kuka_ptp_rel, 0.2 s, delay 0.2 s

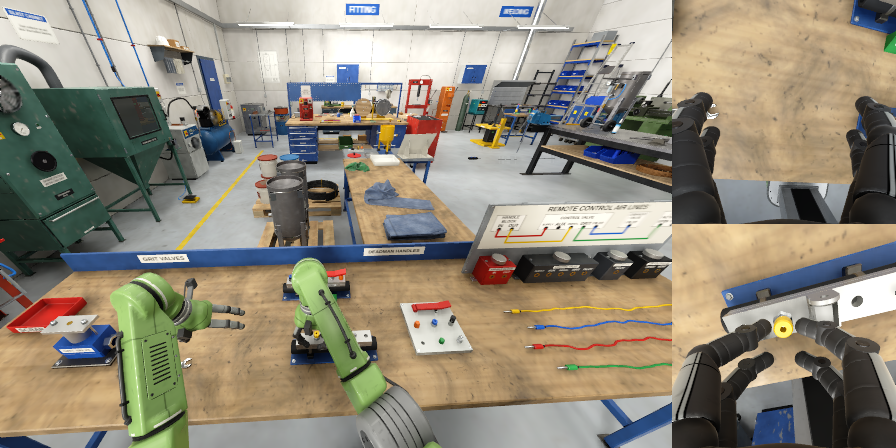R joints -29 6 60 50 68 -158 -159, 498 36 98, 0 0 -100, -23 -97 0, 21, tips 18 -19 146, 18 18 146, -18 18 147, -18 -19 146. L joints 22 -17 72 75 138 142 -153, 516 313 157, 38 -9 -92, 11 -98 15, 126, tips 18 74 147, 18 -74 147, -18 -74 147, -18 74 147. Torso joints 724. Base. Camera 123 -4 732, 84 -5 -54, -6 -100 0

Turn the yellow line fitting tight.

R: PTP_REL {A1 0.02, A2 0.04, A3 -0.05, A4 -0.01, A5 -0.02, A6 0.03, A7 -0.04}
R: GRIP(11.8)
R: SET_middle({middle_x 0.0, middle_y -0.2, middle_z -0.9})
R: SET_ring({ring_x 0.0, ring_y -0.3, ring_z -1.0})
